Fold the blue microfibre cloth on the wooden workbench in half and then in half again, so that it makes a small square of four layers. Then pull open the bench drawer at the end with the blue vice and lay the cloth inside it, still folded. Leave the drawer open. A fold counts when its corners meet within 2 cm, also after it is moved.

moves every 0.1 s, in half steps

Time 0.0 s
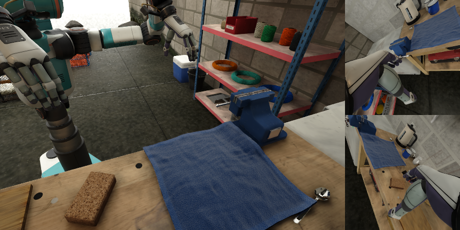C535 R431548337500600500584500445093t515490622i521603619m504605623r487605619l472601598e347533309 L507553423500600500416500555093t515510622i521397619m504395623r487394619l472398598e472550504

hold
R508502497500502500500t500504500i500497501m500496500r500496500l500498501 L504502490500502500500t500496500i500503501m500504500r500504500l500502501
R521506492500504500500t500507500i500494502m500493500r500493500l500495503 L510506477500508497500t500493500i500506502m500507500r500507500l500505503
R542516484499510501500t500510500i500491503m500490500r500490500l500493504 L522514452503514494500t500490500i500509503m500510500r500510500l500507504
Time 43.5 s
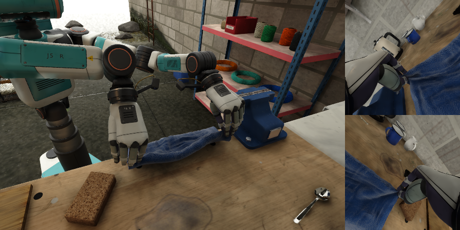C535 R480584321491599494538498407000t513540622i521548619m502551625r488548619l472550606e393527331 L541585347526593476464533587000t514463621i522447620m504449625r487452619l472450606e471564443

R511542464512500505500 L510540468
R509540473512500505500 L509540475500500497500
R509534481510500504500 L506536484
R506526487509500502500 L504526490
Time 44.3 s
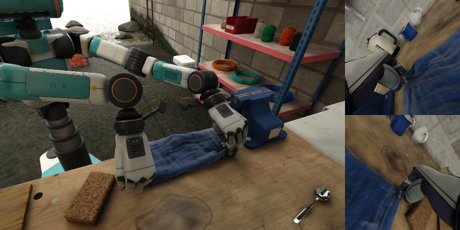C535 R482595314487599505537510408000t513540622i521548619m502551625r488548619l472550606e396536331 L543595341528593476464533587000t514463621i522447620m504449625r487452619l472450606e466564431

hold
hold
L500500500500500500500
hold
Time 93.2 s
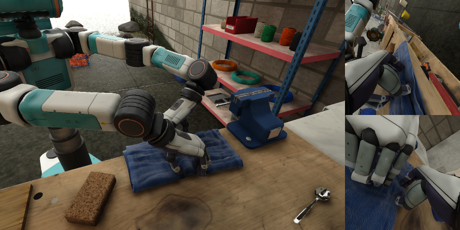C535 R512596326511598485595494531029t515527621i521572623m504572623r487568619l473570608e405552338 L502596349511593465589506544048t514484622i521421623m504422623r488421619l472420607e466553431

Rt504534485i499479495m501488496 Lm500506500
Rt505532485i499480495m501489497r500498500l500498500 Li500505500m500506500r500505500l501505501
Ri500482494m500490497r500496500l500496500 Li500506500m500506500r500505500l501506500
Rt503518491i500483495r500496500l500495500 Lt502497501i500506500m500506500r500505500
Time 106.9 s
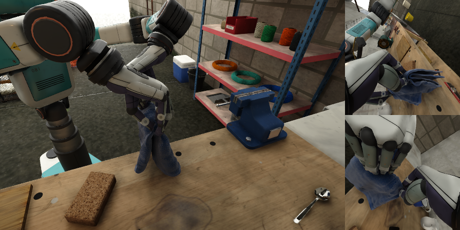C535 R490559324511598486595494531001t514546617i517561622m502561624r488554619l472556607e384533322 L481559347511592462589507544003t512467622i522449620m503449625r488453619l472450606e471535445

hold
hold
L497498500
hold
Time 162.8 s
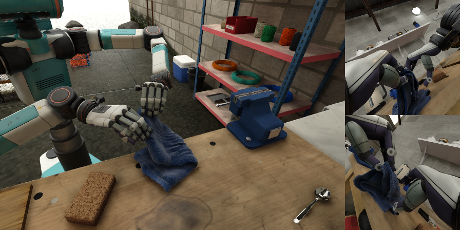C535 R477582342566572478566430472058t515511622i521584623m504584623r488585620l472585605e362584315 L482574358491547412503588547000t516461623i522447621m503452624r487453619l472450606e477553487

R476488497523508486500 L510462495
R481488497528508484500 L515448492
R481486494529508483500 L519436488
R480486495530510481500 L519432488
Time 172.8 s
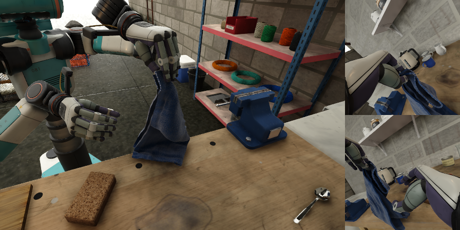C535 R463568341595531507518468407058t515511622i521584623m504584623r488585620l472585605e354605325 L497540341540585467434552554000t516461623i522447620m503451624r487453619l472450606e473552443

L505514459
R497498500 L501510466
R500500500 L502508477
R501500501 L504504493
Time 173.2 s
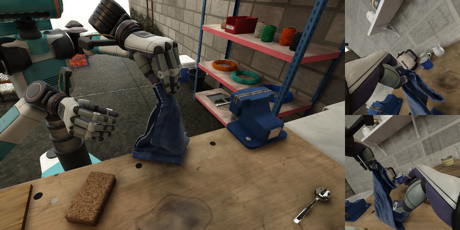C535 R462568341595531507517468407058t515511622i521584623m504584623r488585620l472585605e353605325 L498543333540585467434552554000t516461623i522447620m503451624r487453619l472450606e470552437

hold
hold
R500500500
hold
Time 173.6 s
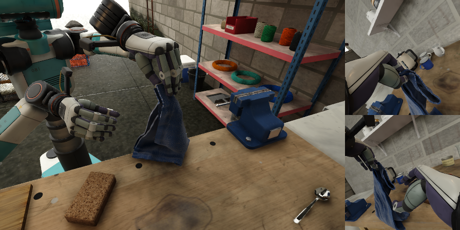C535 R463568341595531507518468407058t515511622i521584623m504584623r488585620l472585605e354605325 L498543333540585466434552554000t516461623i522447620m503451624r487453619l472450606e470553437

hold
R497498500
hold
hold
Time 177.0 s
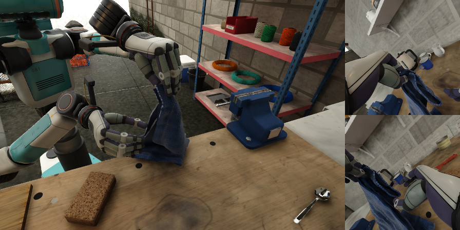C535 R482570331599515500502492400045t515517622i521578623m504578623r488579620l473579607e369611335 L498543333540585466434552554000t516461623i522447620m503451624r487453619l472450606e470553437

L499498501
R499500501
hold
hold
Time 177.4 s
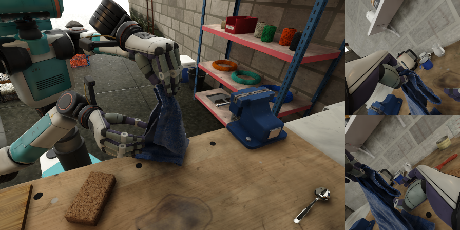C535 R482570331599515500502491400045t515517622i521578623m504578623r488579620l473578607e369611335 L498543333540585466434552554000t516461623i522447620m503451624r487453619l472450606e470553437

hold
R501500501
R500498503
L500498500
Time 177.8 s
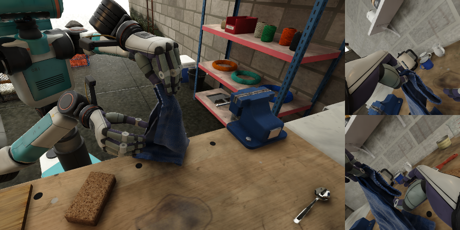C535 R482570331599515500502491400045t515517622i521578623m504578623r488579620l473578607e369611336 L498543333540585466434552554000t516461623i522447620m503451624r487453619l472450606e470553437

L500500497
hold
hold
L499498501
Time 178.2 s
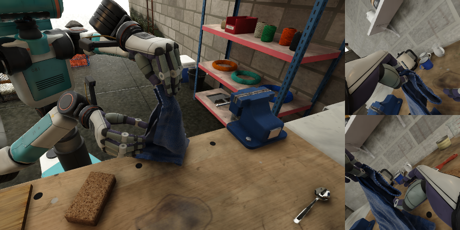C535 R482570331599515500501491400045t515517622i521578623m504578623r488579620l473578607e369611336 L498543333540585466434552554000t516461623i522447620m503451624r487453619l472450606e470553437

hold
hold
L500498503
hold
hold
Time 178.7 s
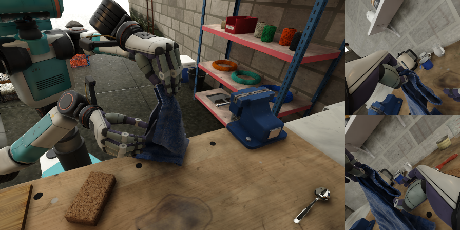C535 R482570331599515500502491400045t515517622i521578623m504578623r488579620l473578607e369611336 L498543333540585466434552554000t516461623i522447620m503451624r487453619l472450606e470553437

hold
hold
hold
hold
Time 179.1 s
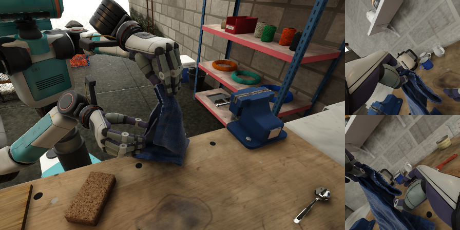C535 R482570331599515500502491400045t515517622i521578623m504578623r488579620l473578607e369611336 L498543333540585466434552554000t516461623i522447620m503451624r487453619l472450606e470553437

hold
hold
hold
R500500500 L500500500
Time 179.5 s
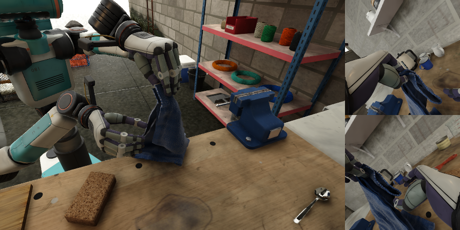C535 R482570331599515500501491400045t515517622i521578623m504578623r488579620l473578607e369611336 L498543333540585466434552554000t516461623i522447620m503451624r487453619l472450606e470553437

R501500501 L501498501
L500498503
hold
hold
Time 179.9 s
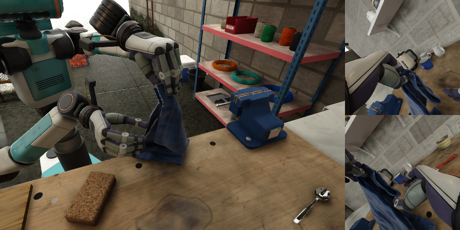C535 R482570331599515500502491400045t515517622i521578623m504578623r488579620l473578607e369611336 L498543333540585466434552554000t516461623i522447620m503451624r487453619l472450606e470553437

hold
R499498499
R506498497
R515498495 L499498499
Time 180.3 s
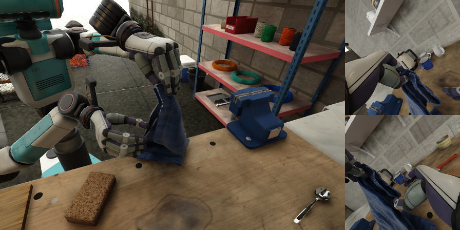C535 R483570330599515500502491400045t515517622i521578623m504578623r488579620l473578607e370611336 L498543333540585466434552554000t516461623i522447620m503451624r487453619l472450606e470553437

R524498495e516492501
R528500493e518490500
R529500491e520490502
R528498490
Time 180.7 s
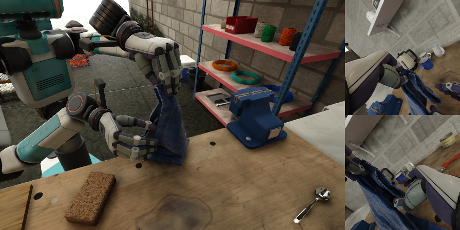C535 R490570328599515500502491400045t515517622i521578623m504578623r488579620l473578607e374609336 L498543333540585466434552554000t516461623i522447620m503451624r487453619l472450606e470553437

R524496492
R518500495
R510500498
hold
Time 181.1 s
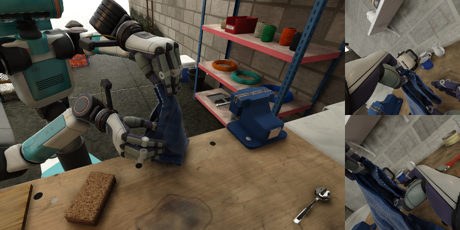C535 R493570328599515501502491400045t515517622i521578623m504578623r488579620l473578607e377608337 L498543334540585466434552554000t516461623i522447620m503451624r487453619l472450606e470553437

R500498500
R499498499 L500500497
hold
R497498500
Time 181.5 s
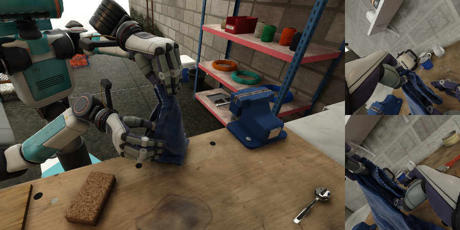C535 R493570328599515500502491400045t515517622i521578623m504578623r488579620l473578607e377608337 L498543333540585466434552554000t516461623i522447620m503451624r487453619l472450606e470553437

hold
hold
hold
R500498503
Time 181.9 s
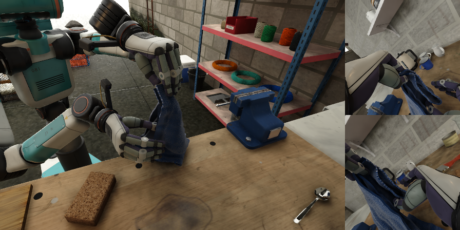C535 R493570327599515500502491400045t515517622i521578623m504578623r488579620l473578607e377608337 L498543333540585466434552554000t516461623i522447620m503451624r487453619l472450606e470553437

hold
hold
hold
hold
hold
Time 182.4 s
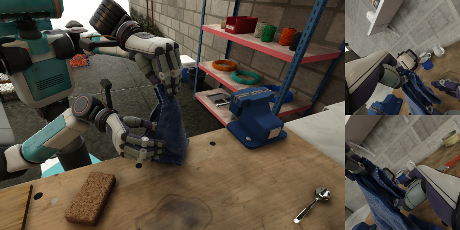C535 R493570327599515500502491400045t515517622i521578623m504578623r488579620l473578607e377608337 L498543333540585466434552554000t516461623i522447620m503451624r487453619l472450606e470553437

hold
hold
hold
hold
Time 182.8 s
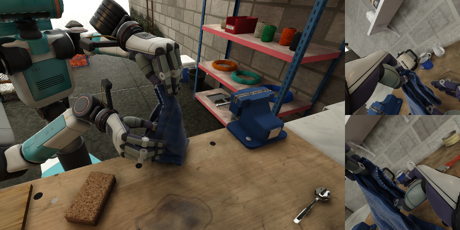C535 R493570327599515500502491400045t515517622i521578623m504578623r488579620l473578607e377608337 L498543333540585466434552554000t516461623i522447620m503451624r487453619l472450606e470553437

R499498501
hold
R501500501 L501500501
hold
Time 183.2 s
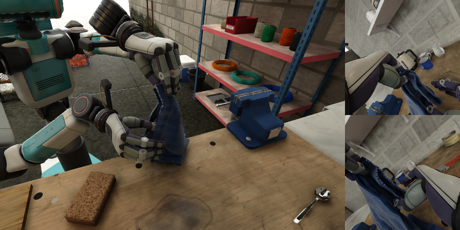C535 R493570327599515500502491400045t515517622i521578623m504578623r488579620l473578607e377608337 L498543333540585466434552554000t516461623i522447620m503451624r487453619l472450606e470553437

hold
R500498503t500503500i500495500m500497500r500496500l500489501 L500498500
R500496506t500504500i500494500m500495500r500495500l500487501
R499496507t500504500i500494500r500495500
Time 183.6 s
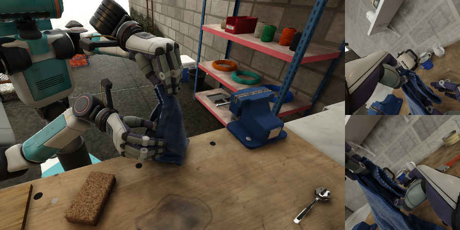C535 R494570328599515500502491400040t515519622i521574623m504576623r488576620l473570607e377608338 L498543333540585467434552554000t516461623i522447620m503451624r487453619l472450606e470553437

R497498506t500504500i500493500m500495500r500495500l500494500 L497498500
R497500506t499504500i500493500m500495500r500495500l500496500
R497500506t499504500i500493500m500495500r500495500l500497500
R499498504t500504500i500493499m500495500r500494500l500496500
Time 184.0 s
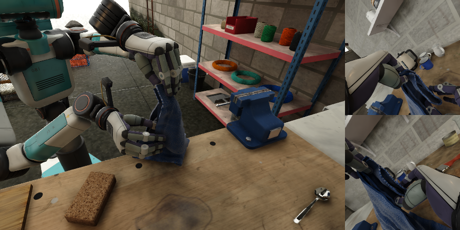C535 R493570329599515500502491400029t515524622i521566623m504569623r488570620l473563608e378608338 L498543333540585466434552554000t516461623i522447620m503451624r487453619l472450606e470553437

Rt500505500i500493499m500495500r500494500
Rt500505500m500495500r500494500l500497500
R499500501t500505500m500495500r500494500l500497500
Rt500505500i500498500m500495500r500494500l500497500
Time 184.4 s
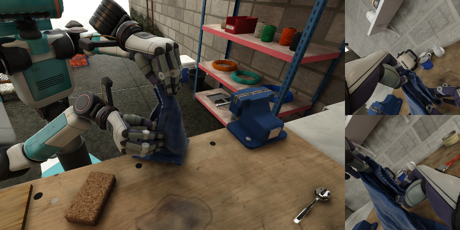C535 R493570330599515500502491400017t515529622i521559622m504564623r488563620l472560608e378608338 L498543333540585466434552554000t516461623i522447620m503451624r487453619l472450606e470553437

Rt500505500i500496499m500495500r500494500l500497500
Rt500505500i500496499m500495500r500494500l500497500
Rt500505500i500496499m500495500r500494500l500496499
Rt500505500m500495500r500494500l500496499
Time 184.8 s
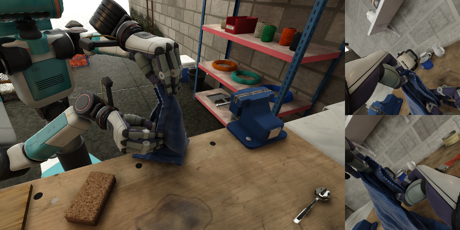C535 R493570330599515501502491400007t515534622i521556621m504557623r488555620l472556607e378608338 L498543334540585466434552554000t516461623i522447620m503451624r487453619l472450606e470553437

R500500500t500505500i500498499m500495500r500494500l500496499 L500500500
R499498499t500506500i500497499m500495500r500494500l500501500 L499500499
R499498499t500507499m500494499
Rt500508499i500504501m500493499l500502501
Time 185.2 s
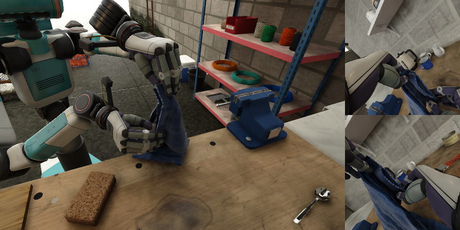C535 R493570330599515500502491400003t515537623i521556621m504554624r488548620l472554607e378608338 L498543333540585466434552554000t516461623i522447620m503451624r487453619l472450606e470553437

Rt500503499m500493499 L500498500
Ri500502501
Rm500497498l500497500 L500498503
Rl500495499
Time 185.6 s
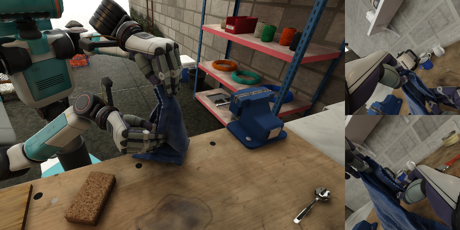C535 R493570330599515500502491400004t515536624i521559622m503551625r488548620l472554607e378608338 L498543333540585466434552554000t516461623i522447620m503451624r487453619l472450606e470553437

Ri500497499
Ri500496499
hold
Ri500502501 L499498501
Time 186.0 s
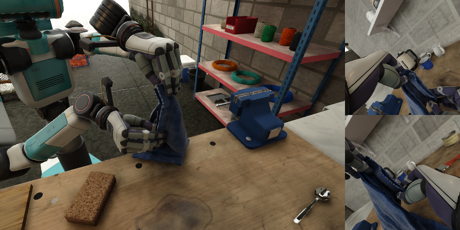C535 R493570330599515500502491400003t515536623i521557622m503553624r488548620l472550606e378608338 L498543333540585466434552554000t516461623i522447620m503451624r487453619l472450606e470553437

Ri500501501
Ri500498500
Ri500496499
Ri500495499
Ri500495499
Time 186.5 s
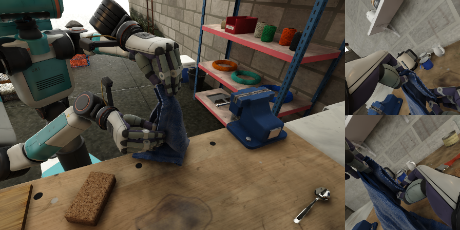C535 R493570330599515500502491400003t515536623i521556622m503553624r488548620l472550606e378608338 L498543333540585466434552554000t516461623i522447620m503451624r487453619l472450606e470553437

hold
Ri500495499
Ri500495499
R500500500 L500500500
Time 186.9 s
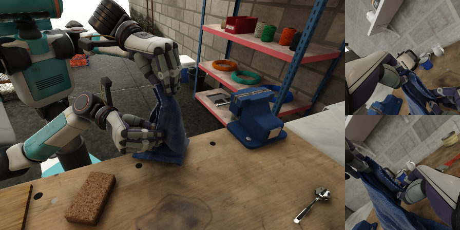C535 R493570330599515500501491400002t515536623i522554621m503553624r488548620l472550606e377608338 L498543333540585466434552554000t516461623i522447620m503451624r487453619l472450606e470553437

R501500501t500506498 L501498501
R501498501t502521491i498491496m501492496
Rt505535482i498483493m502488494
Rt507542475i498478490m502486493
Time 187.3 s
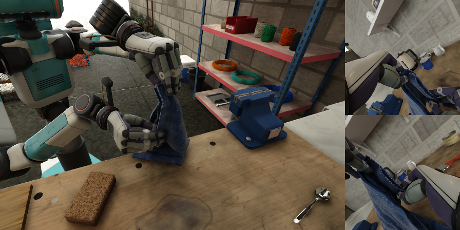C535 R493570330599515500502491400001t515537623i520554621m504552624r488548620l472550606e378608338 L498543333540585466434552554000t516461623i522447620m503451624r487453619l472450606e470553437

hold
Rt507540475m500485492
hold
R496498499
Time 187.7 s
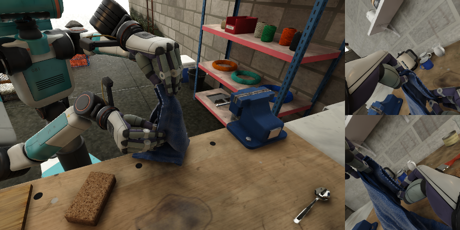C535 R494570330599515500502491400000t515538623i520553621m503552624r488548620l472550606e378608338 L498543333540585467434552554000t516461623i522447620m503451624r487453619l472450606e470553437

hold
hold
hold
R499498501 L500500503501508499500
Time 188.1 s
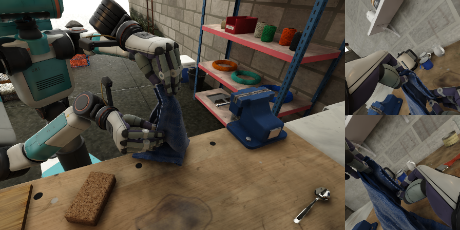C535 R493570330599515500502491400000t515539623i521553621m504552624r488548620l472550606e378608338 L498543333540585466434552554000t516461623i522447620m503451624r487453619l472450606e470553437

R497496503499500501500 L499498504501516499500
R495492506494500503500 L500498508501518499500
R490490508490498508500e495488485 L498496511501522496500
R488490511488496511500e493484481 L498496514501524496500
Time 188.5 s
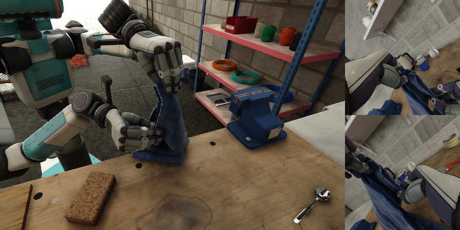C535 R492569330598518500502488401000t515539623i521553621m504552624r488548620l472550606e377607337 L498543334537585462444553564000t516461623i522447620m503452624r487453619l472450606e472554441

R486488512486498512500e495484482 L498496517501526496500
R485486514486498512500 L497494519501528496500
R482484514485496514500 L498494520501530496500
R481484512482496516500 L498496520504532496500
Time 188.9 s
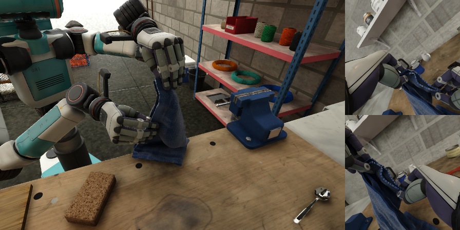C535 R489567334596527500507478403000t515539623i521553621m504552624r488548620l472550606e376604333 L498542338531584456460554574000t516461623i522447621m503452624r487453619l472450606e474556450

R479480514481496518500 L497494524503532494500e510496539
R478478518481496518500 L498492526501534496500
R477478520480496519500 L499494528501534496500
R477474520478494518500e500466476 L499494528503534494500
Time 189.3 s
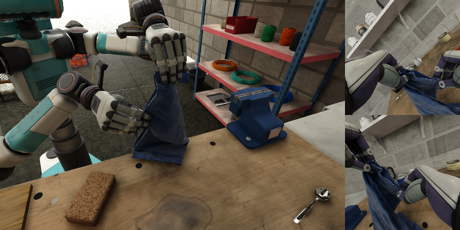C535 R484563337591541498513464407000t515539623i521553621m504552624r488548620l472550606e376598329 L497541344523584450483554583000t517461623i522447621m503452623r487453619l472450606e476556457

R477472522478494518500e502462477 L499492531503534494500
R474470523478494521500 L497492530503534494500
R476468524477494522500 L497492530503534494500
R477468522476496521500 L499494528504532496500
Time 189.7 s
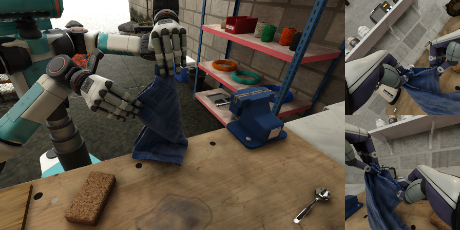C535 R478557342584553493524452416000t516539623i521553621m504552624r488548620l472550606e377590324 L496539350513584447508552585000t517461623i522447621m503452623r487453619l472450606e477557461

R479464524477496520500 L499494528503532494500
R480464525478494521500 L496492529503532494500
R483464525478494521500e519448490 L496492529501530496500
R484464523478496521500 L497492527501528496500
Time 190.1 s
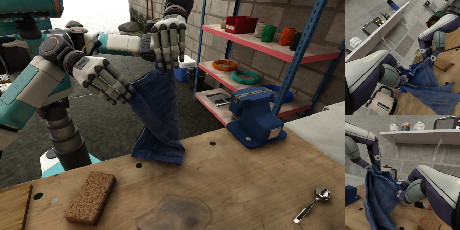C535 R474550347575564486535443426000t516539623i520553621m504552624r488548620l472550606e381580322 L495538356503584446530551581000t517460623i522447621m503453623r487453619l472450606e477557461

R486464525477496520500 L498494526503526494500
R489466525478494518500 L498492526501524496500
R490468523481494518500 L498492523503522497500
R491472522481496518500 L498494520503518497500
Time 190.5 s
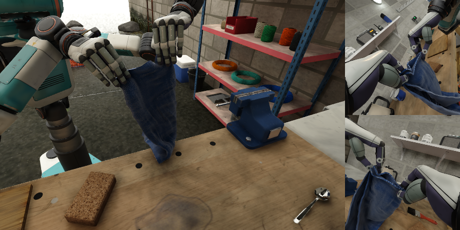C535 R471543352566572477547437438000t516539623i520554621m504552624r488548620l472550606e386569322 L495537362496585447546549574000t518460623i522446621m503453623r487453619l472450606e477555459

R493474520481496518500 L498494520503512497500
R493474520482496517500 L495494520501506499500
R495478517485496514500 L498496517
R498482514486496512500 L502498515
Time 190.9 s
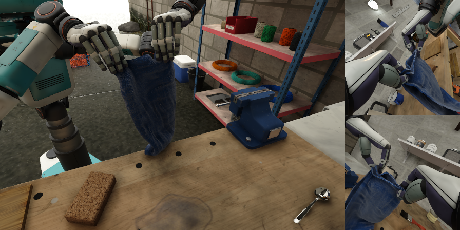C535 R469538355557576469556436448000t516539623i520554621m504551624r488548620l472550606e390561324 L494536365493585448551547572000t518460623i522446621m503453623r487453619l472450606e477554459

R495484512486498512500e509468502 L502496513
R495486509488498511500e504470501 L500496508
R496488504490498508500t505540475 L500498506
hold
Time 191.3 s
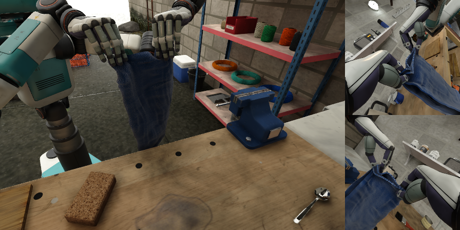C535 R469535357552577463562436455000t517539623i520554621m504551624r488548620l472550606e392555325 L494535367493585448551548572000t518460623i522446621m503453623r487453619l472450606e477555461

L500500500
R497498497i499477489
hold
L501500501
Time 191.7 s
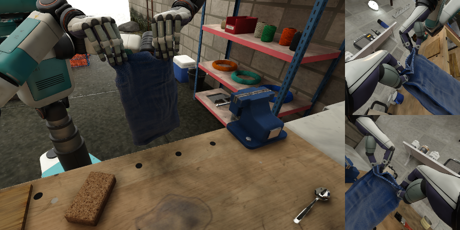C535 R469535357552577462562436455000t517539623i521554621m504551624r488548620l472550606e392555324 L494535367493585448551548572000t518460623i522446621m503453623r487453619l472450606e477555461

hold
hold
hold
hold
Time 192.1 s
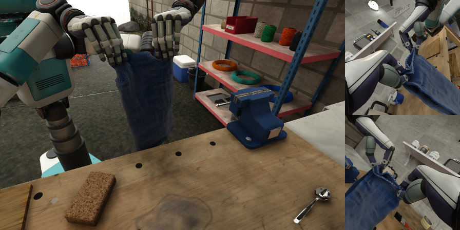C535 R469535357552577462562436455000t517539623i521554621m504551624r488548620l472550606e392555324 L494535367493585448551548572000t518460623i522446621m503453623r487453619l472450606e477555461

hold
hold
hold
hold
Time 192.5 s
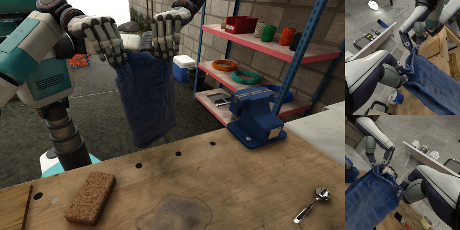C535 R469535357552577462562436455000t517539623i521554621m504551624r488548620l472550606e392555325 L493535367493585448551548572000t518460623i522446621m503453623r487453619l472450606e477555461

hold
hold
hold
hold
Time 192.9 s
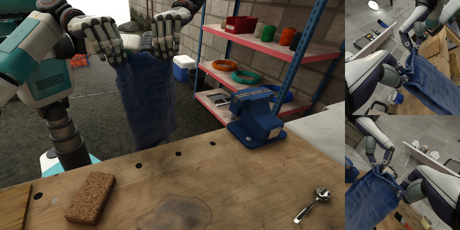C535 R469535357552577462562436455000t517539623i521554621m504551624r488548620l472550606e392555324 L493535367493585448551548572000t518460623i522446621m503453623r487453619l472450606e477555461

hold
hold
hold
hold
